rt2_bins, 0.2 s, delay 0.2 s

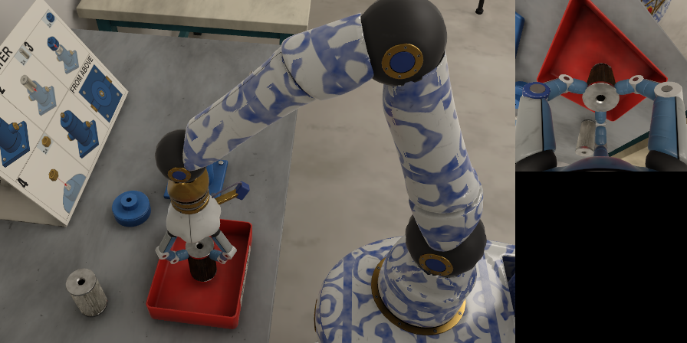R 445 -15 90, -1 -1 -100, -12 99 -1, 42, tips 0 -30 133, 25 14 132, -25 14 132. Base. Camera 281 442 861, 8 -64 -76, -99 -13 0

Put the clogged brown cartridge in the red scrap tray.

0 128 128 127 128 128 128 205 128 117 134 141 137 138 113 135 138 128 128 128
